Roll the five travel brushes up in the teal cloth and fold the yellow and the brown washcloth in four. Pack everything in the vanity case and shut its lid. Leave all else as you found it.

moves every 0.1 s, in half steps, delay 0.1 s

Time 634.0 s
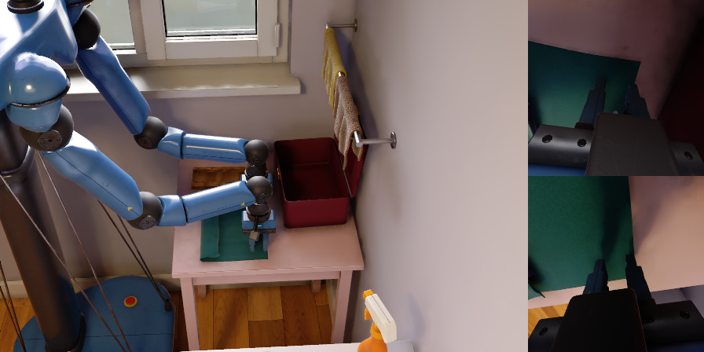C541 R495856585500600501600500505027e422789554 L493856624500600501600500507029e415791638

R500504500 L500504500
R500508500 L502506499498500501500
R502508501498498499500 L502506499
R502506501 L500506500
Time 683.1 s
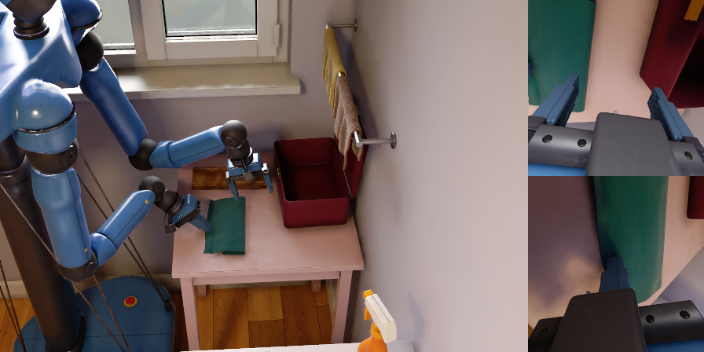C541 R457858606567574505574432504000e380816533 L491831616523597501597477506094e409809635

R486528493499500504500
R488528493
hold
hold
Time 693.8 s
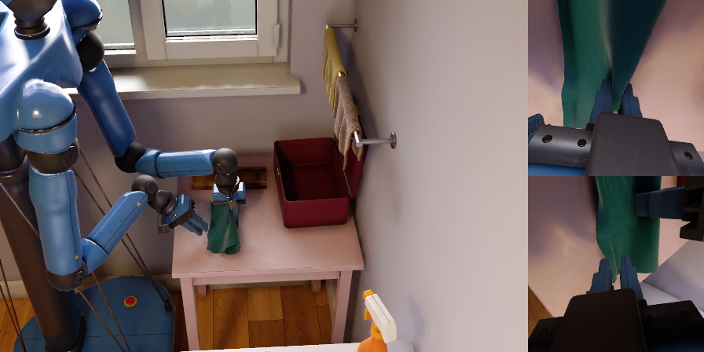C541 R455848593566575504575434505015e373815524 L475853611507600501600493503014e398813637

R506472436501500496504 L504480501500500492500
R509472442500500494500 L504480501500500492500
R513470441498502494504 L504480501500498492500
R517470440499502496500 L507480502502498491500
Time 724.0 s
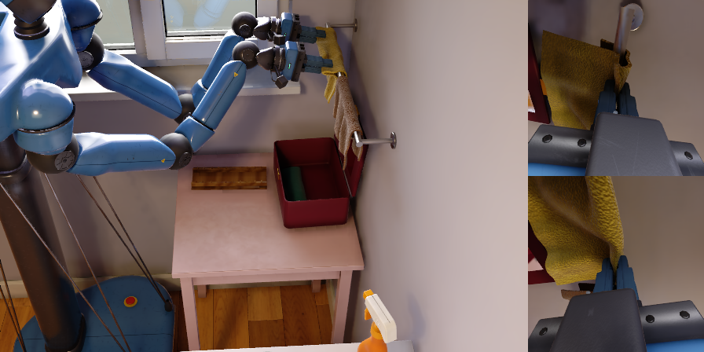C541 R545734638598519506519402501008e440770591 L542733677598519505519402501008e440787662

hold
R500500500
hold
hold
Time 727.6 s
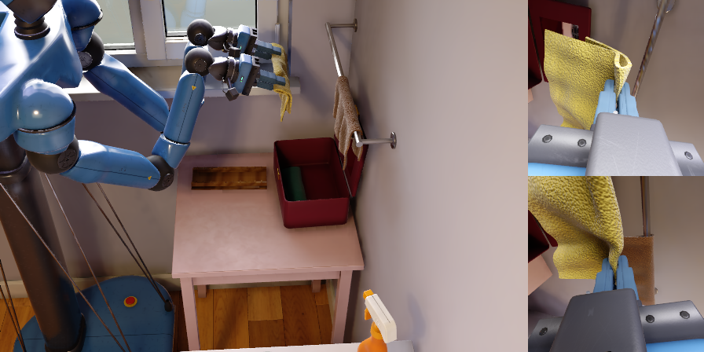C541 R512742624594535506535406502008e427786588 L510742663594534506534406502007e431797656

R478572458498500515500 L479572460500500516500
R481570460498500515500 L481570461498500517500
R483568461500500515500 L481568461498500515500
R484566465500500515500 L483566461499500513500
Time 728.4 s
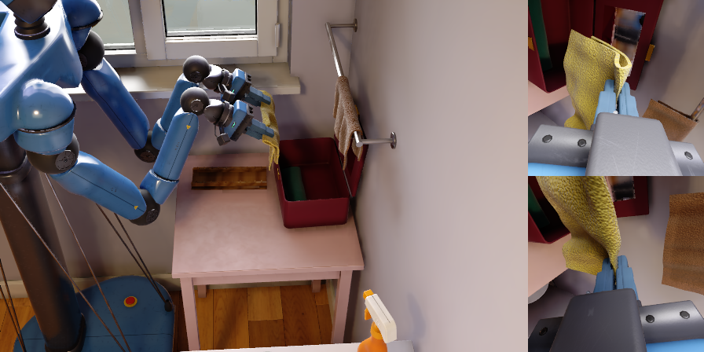C541 R504772607585553506553415503007e417802571 L501772646584554506553416503007e412808644

R487566466499500513500 L486566464499502513500
R487566468499502513500 L487566466499500511500
R488566470499502513500 L490566470499500511500
R490566472499500511500 L491566473499500513500
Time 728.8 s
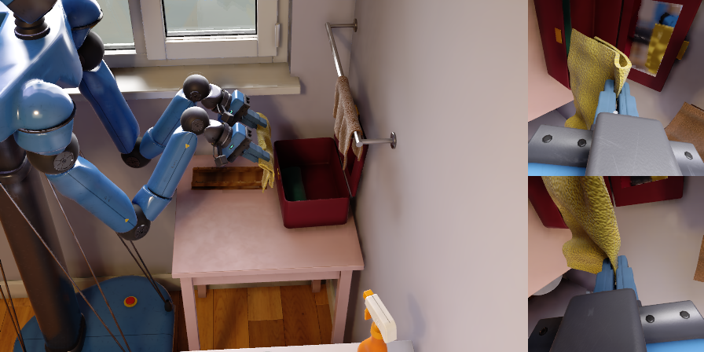C541 R501787600579561505561421503007e411807562 L499787638579560506560420504007e402812642

R491568473499500511500 L491568473499500511500
R491568475499500511500 L491570475499500511500
R494568479499500511500 L492568477499500511500
R495570481500500508500 L492568479498500509500
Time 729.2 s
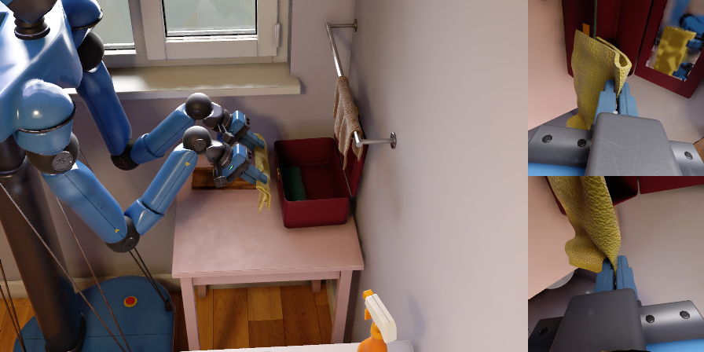C541 R499802594574567505567426504007e405811555 L497802633574567505567426504007e394814642

R493572481500500508500 L493570481500502508500
R493570481498500509500 L493570483500502508500
R493568483499500511500 L495570483498500509500
R496564485500500508500 L496564486498500509500
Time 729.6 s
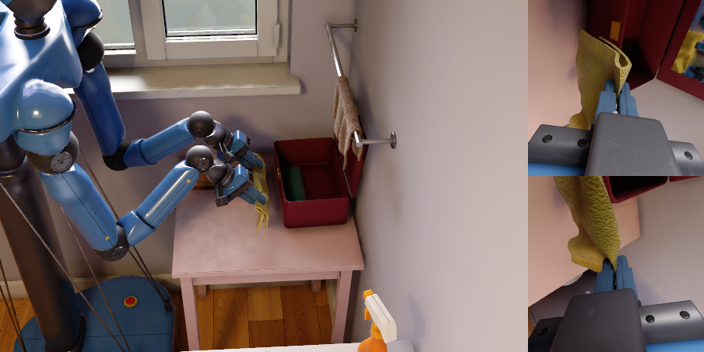C541 R498818590570572504571430504007e399813549 L496818629570572505571430504007e388815642

R497548490500500506500 L497548490500500506500
R498530494 L498530494
R499514498501500502500 L498514499501500502500
hold
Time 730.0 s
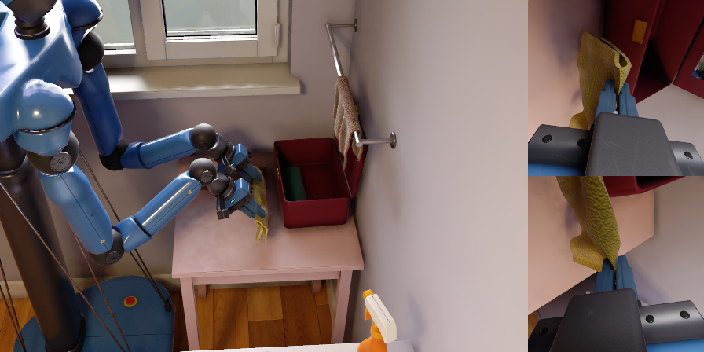C541 R498827588567574504574433504007e396814546 L495827627567574505574433504007e385815643

hold
hold
hold
hold
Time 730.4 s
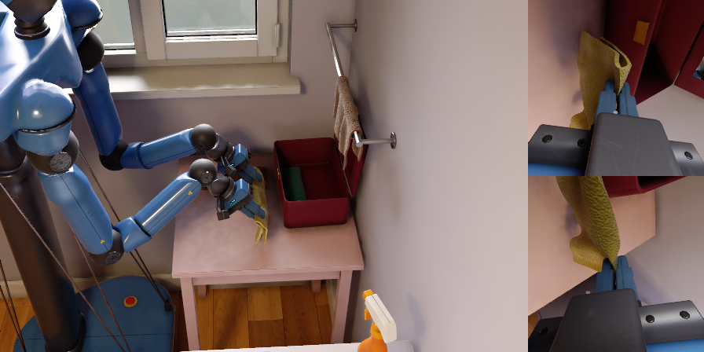C541 R498827588567575504574433504007e396814546 L495828627567574505574433504007e385815643

hold
hold
hold
R498500499
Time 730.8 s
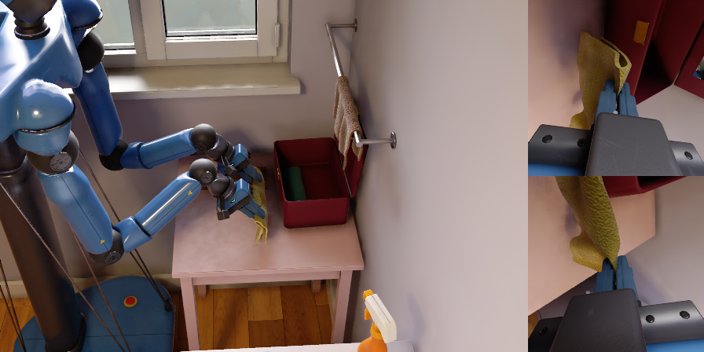C541 R498827588567574504574433504007e396814546 L495827627567574505574433504007e385815643

R498504499 L499504498
R496512499499500498500 L498512499499500498500
R492520500 L494520500
R485526500499500496500 L487524499499500496500
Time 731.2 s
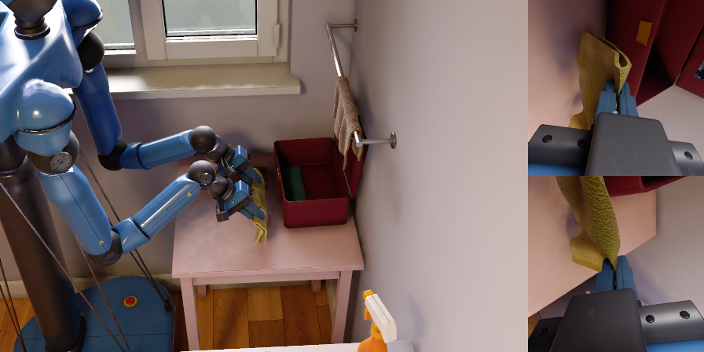C541 R497829588567574504574433505007e395815546 L495829627567574505574433504007e384815643

R479524499 L479524497
R473520499 L472522497499500498500
R468520498501500498500 L468520498499500498500
R466520497 L467520499499500498500
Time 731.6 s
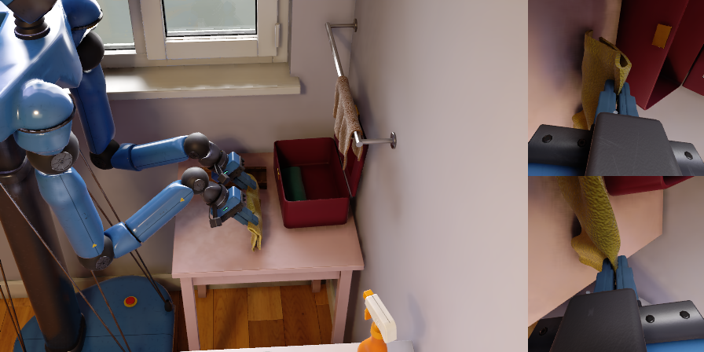C541 R492834588569573504572431505007e390815543 L490835626569572504572431505007e377816645

R468522496499498498500 L468520498
R470522498 L470522498499500498500
R471524499499500498500 L471524499
R473524499 L471524499
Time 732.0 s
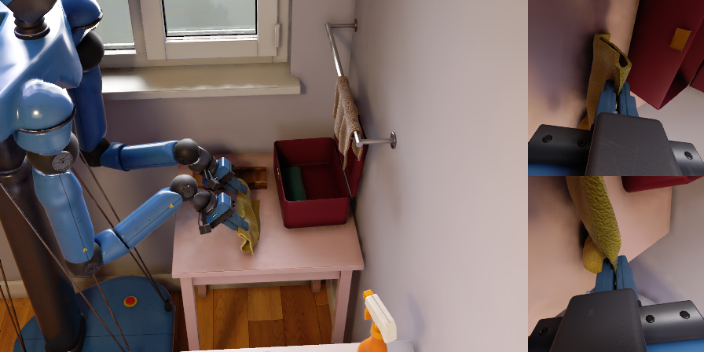C541 R485839587570571504571430505007e383816538 L483840626570571504571430505007e369816647

R472526497 L472526497
R472526497502500499500 L472526497501500498500
R473526499 L473526499
R473526499500500500500 L473528499
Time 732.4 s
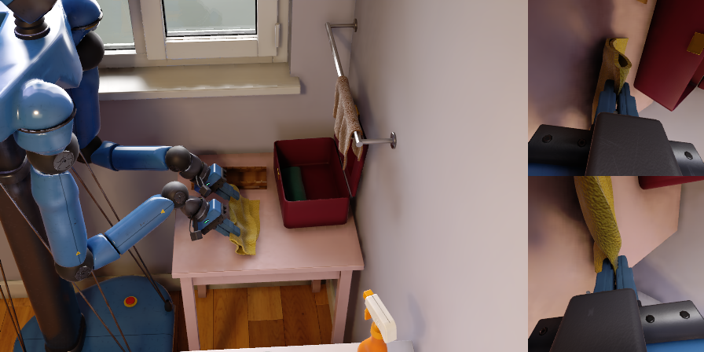C541 R479845587571571505571429504007e378816534 L477845626571570504570429504007e362815650

R475526498 L475528498
R474528497 L475526498
R475526498 L475526498
R477524500 L477524498
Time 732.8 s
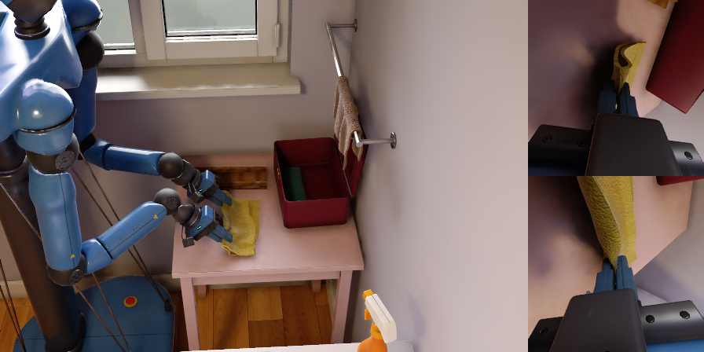C541 R473851587571571505570429505007e374815530 L471851625571570504570429504007e356813653

R483518498 L481518499
R487512499 L489512499
hold
hold
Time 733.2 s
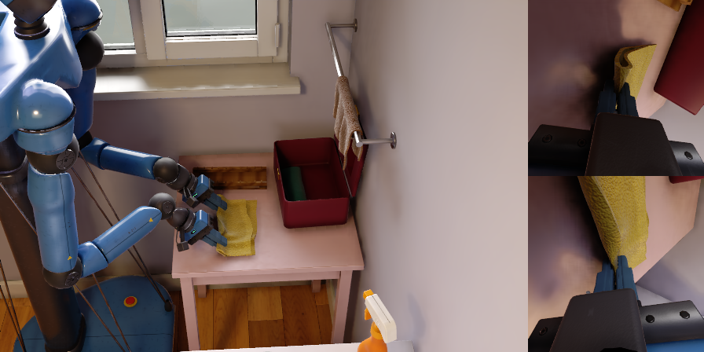C541 R470855586571571505570429505007e372815527 L468855625571570504570429504007e353812655

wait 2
R502498499500500500505 L500498500500500500505
R502498499500500500517 L502496499500500500517
R504498501 L504496501
R504496501
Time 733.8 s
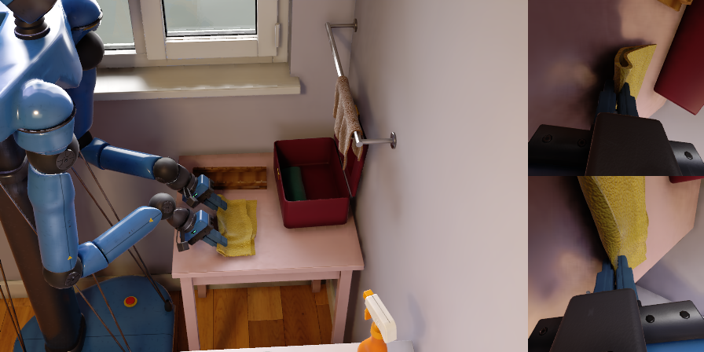C541 R470855586571571505570429505007e372815527 L468855625571570504570429504007e353812655

hold
L500498500
hold
hold
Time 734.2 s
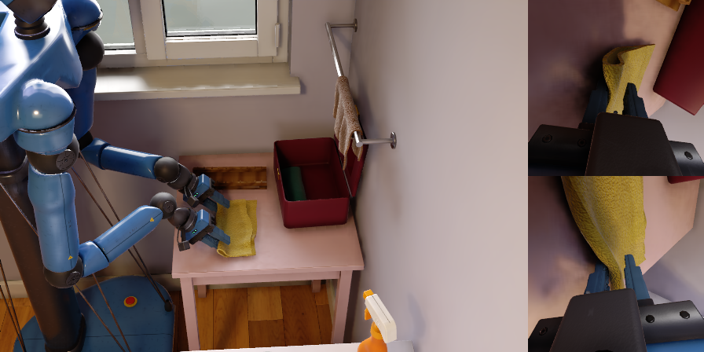C541 R471854586571571505571429505024e372815528 L468854625571570504570429504024e354813655

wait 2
R494500500 L496500499499500502500
R487500499499500502500 L487500499499500504500
R479496499500500506500 L479498497500500506500
R473492499500502508500 L474494497500500508500
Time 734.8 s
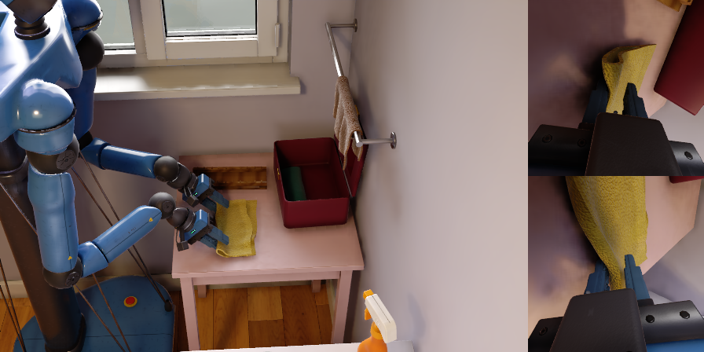C541 R469854586570571504571430505024e372815527 L467854625570572504571430504024e353812655

R472486497500502508500 L472488497499500513500
R475482498500500508500 L473482499498500517500
R484478496500500506500 L483478498498500517500
R494476493500500506500 L494478500500500515497
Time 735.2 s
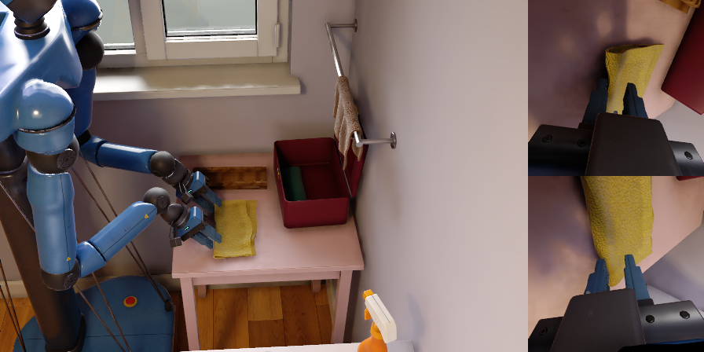C541 R463851586566575504575434504024e371814525 L461852625563578504578437505024e352812656

R501476489499500504500 L501478502499500513500
R506478484499500502497 L503478503499500511500
R510478477499500502500 L505478505501500510500
R511480472499500502496 L508482506501500510500
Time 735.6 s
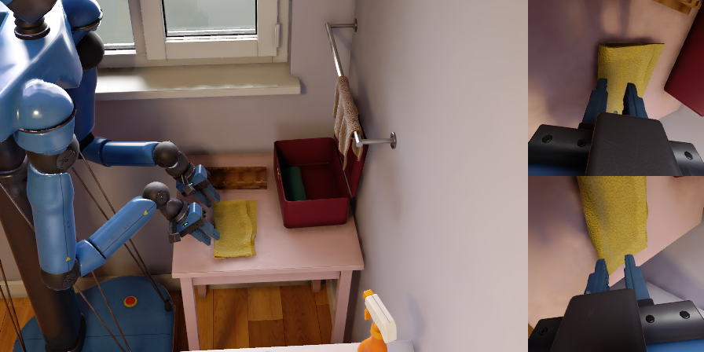C541 R463846584563578504577437505024e370814526 L461847625555584503583445505022e356813653

R511486478501500502500 L509486504500500506500
R509492485 L507492502499500504500
R506496492
hold
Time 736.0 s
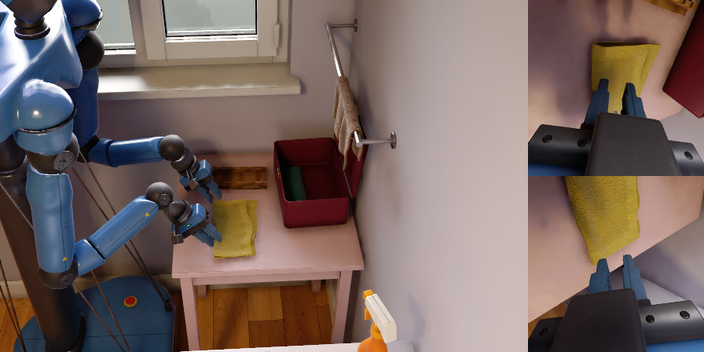C541 R465843579562579504578438505020e369814527 L462844626550587503586450505021e361814650

hold
hold
R500498494 L507500502499500504500
R500498485499500498505 L514502505501500510504
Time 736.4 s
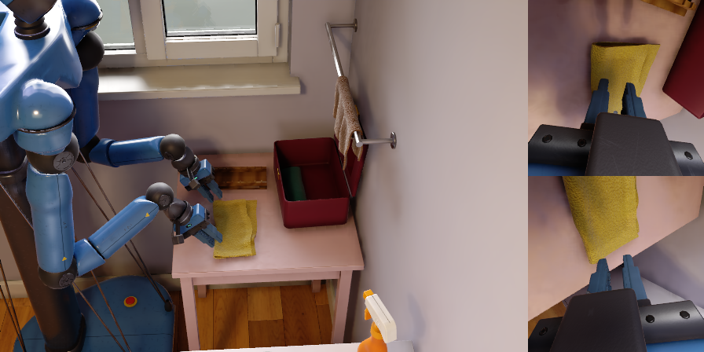C541 R466843578562578504578438505020e369814527 L462844626549587503587451505021e361814650

R501496473499500496500 L525504508499500519500
R504492460501500496509 L534506510499500527508
R506490451500500494500 L538508511500500531500
R505490449500500492510 L538510511498500532508
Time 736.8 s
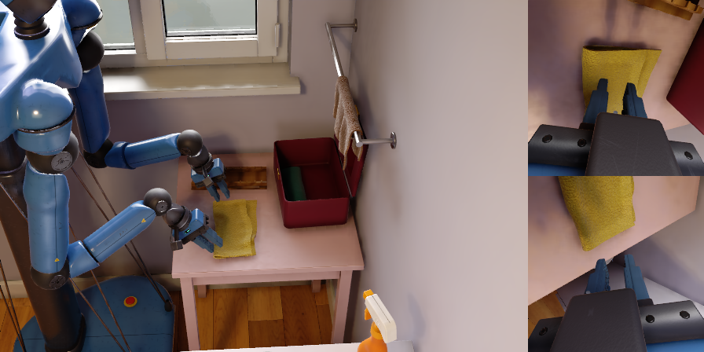C541 R466842571564577504577436505029e365813525 L468845628535594502594465506029e372816646

R506488447500500492500 L540514510498500532500
R508486444500500494504 L542516510499500529500
R509484442500500492500 L541520508499500527500
R511484439500500492505 L537526507497500528503
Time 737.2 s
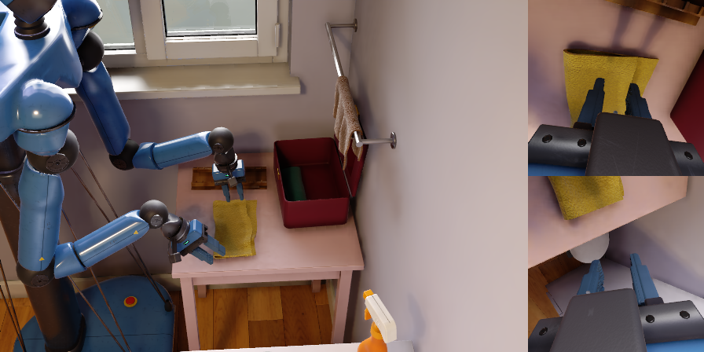C541 R468839559568573504573432505038e356811526 L477849630512599501599488506031e393814642

R509482442502502491500 L524528504498500525500
R506484447502502491500 L511528503499500519500
R506488459500500492500 L502520501499500513500
R502492475498500494500 L498512501
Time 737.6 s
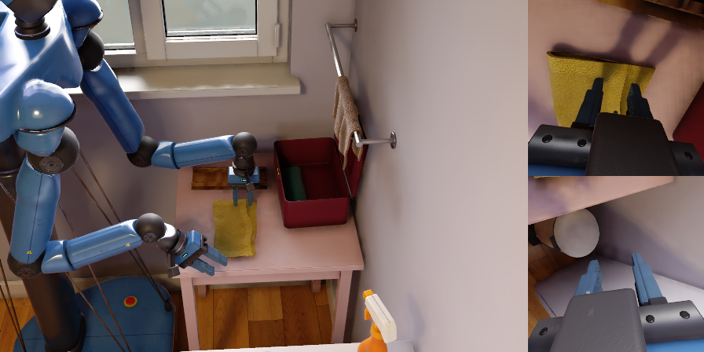C541 R470836547573568505568427504043e350810531 L482855631494600500600506506034e407810641

R499496490
L500502500500500500500
R502500499
L500500500
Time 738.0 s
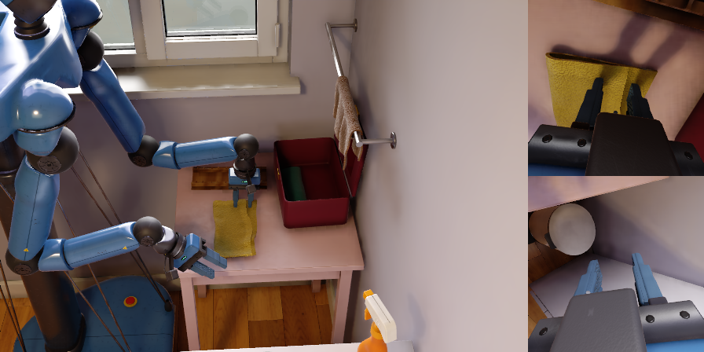C541 R470835545574567504567426504043e348809533 L482856631493600500600507506034e408810641

hold
L500502500
L499504498
L499506498
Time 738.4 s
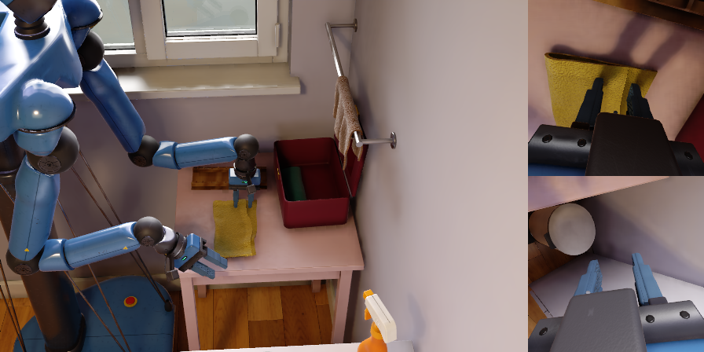C541 R470835545574567504567426504043e348809533 L482857631493600500600507506034e408810641

L500508500
L500506500
L498506501
hold
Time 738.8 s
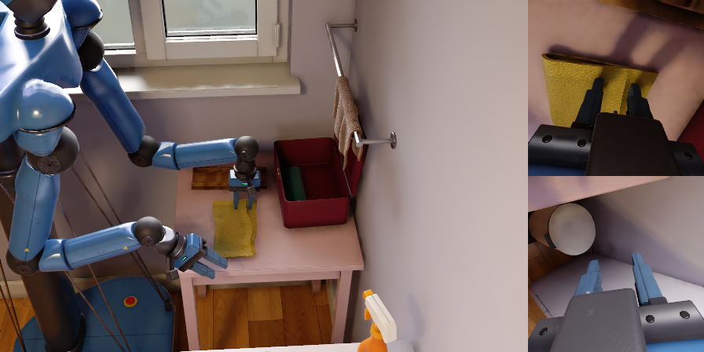C541 R470835545574567504567426504043e348809533 L482858630493600500600507506034e408810641

hold
hold
L504500501
L506500500
L508502500
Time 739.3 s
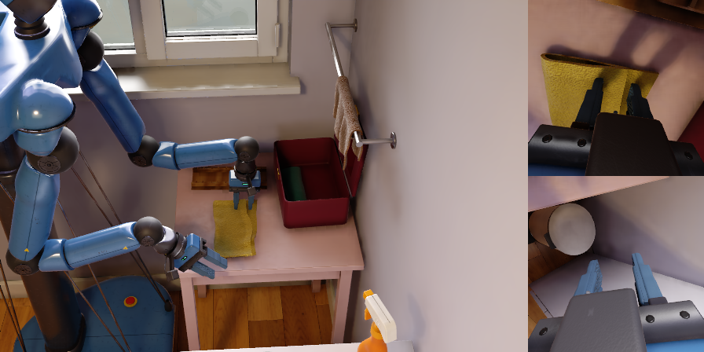C541 R470835545574567504567426504043e348809533 L482858630493600500600507506034e408810641

L508502500
L509500502
L509500502
L509502502498500499500
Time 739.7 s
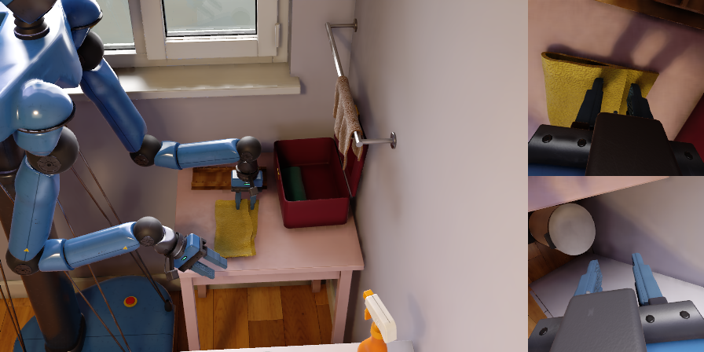C541 R470835545574567504567426504043e348809533 L484858631493600500600507506034e409809641

L506502500
L504500501
hold
hold
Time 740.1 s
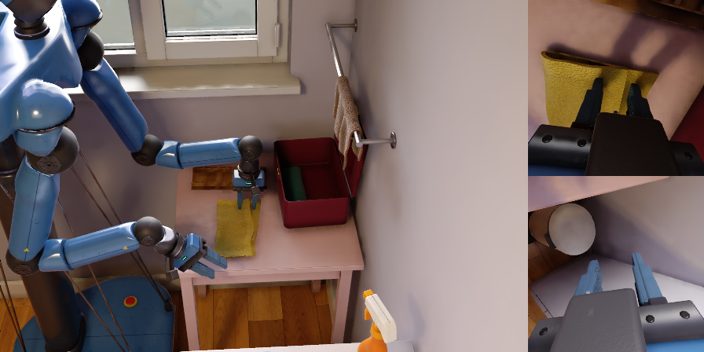C541 R470835545574567504567426504043e348809533 L485858631493600499600507506034e410809641

hold
L496502499500498500496
L494502500500498500492
L494502500
L492502500501500502490
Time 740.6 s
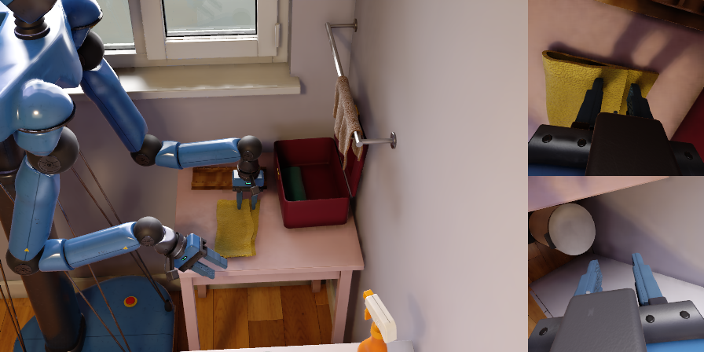C541 R470835545574567504567426504043e348809533 L484858631494600499600507507034e410809641

L493502498
L493502498500502500495
L494502500
L494502500500500500495
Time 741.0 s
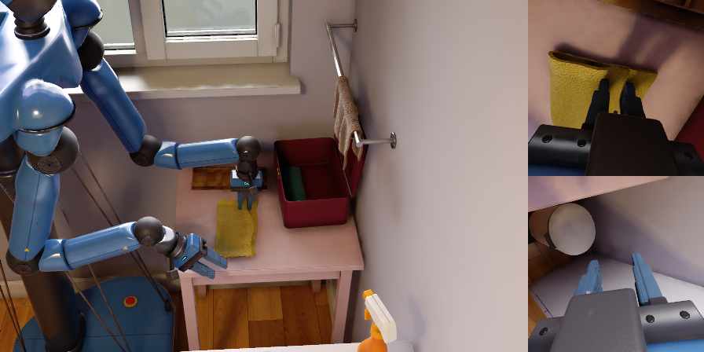C541 R470835545574567504567426504043e348809533 L483858630493600499600507506020e409810641

hold
L496502499500500500496
L496502499
L496502499502500501497
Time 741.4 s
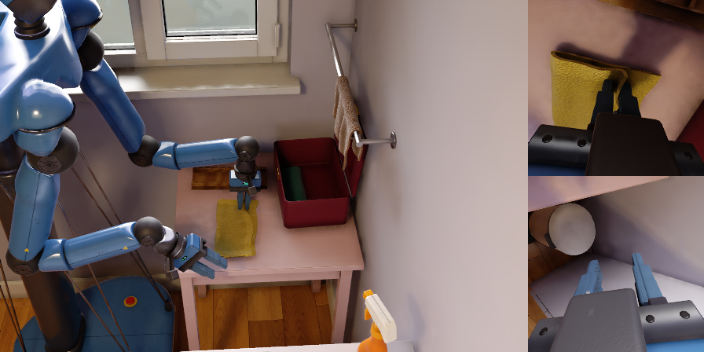C541 R470835545574567504567426504043e348809533 L482858630493600499600507506012e408810641

hold
L498502501500500500497
hold
hold
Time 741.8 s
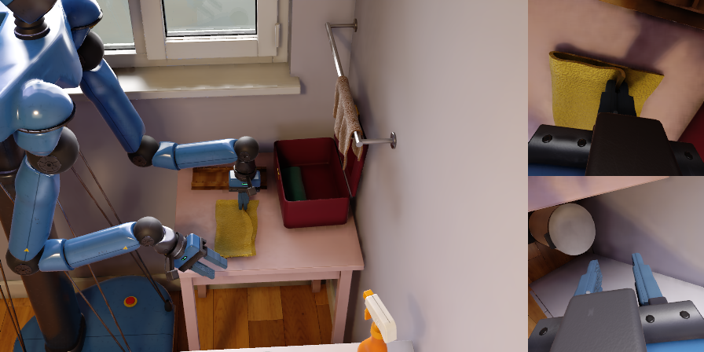C541 R470835545574567504567426504043e348809533 L482858630493600500600507507004e408810641

hold
hold
L498502501
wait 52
L498500501
L498496501
L500490500
L502486499
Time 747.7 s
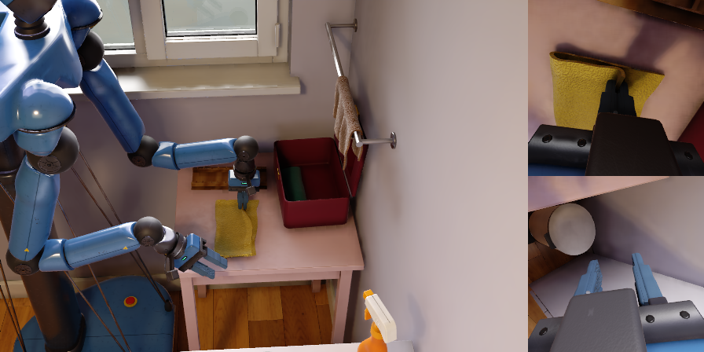C541 R470835545574567504567426504043e348809533 L481858630493600500600507507004e407810641

L504486499
L510488499
L516492500
L521494501
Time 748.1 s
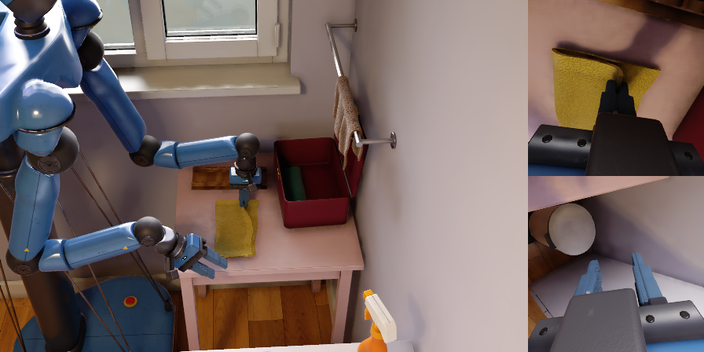C541 R470835545574567504567426504043e348809533 L483855630493600500600507507004e409810641

L521498501
L516502500
L515506500
L515508500
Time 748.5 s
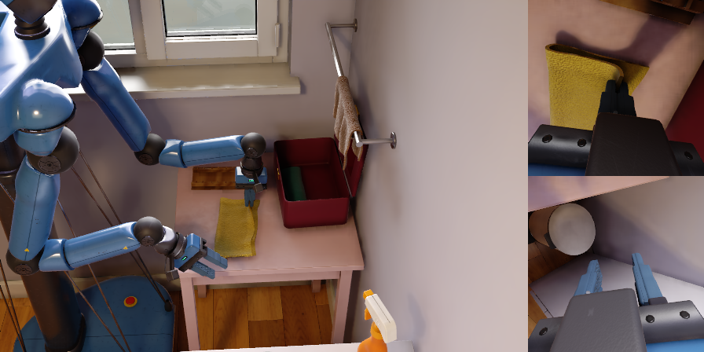C541 R470835545574567504567426504043e348809533 L487855630493600500600507507004e413808640

L511508501
L506506500
hold
hold
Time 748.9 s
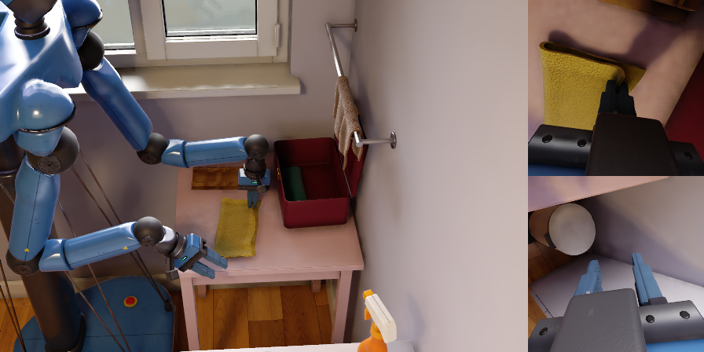C541 R470835545574567504567426504043e348809533 L489857630493600500600507507004e415807640

L500500500
hold
L502500499500500500507
L504498501499500498500
L506498500501500496517
L508500500500500494500
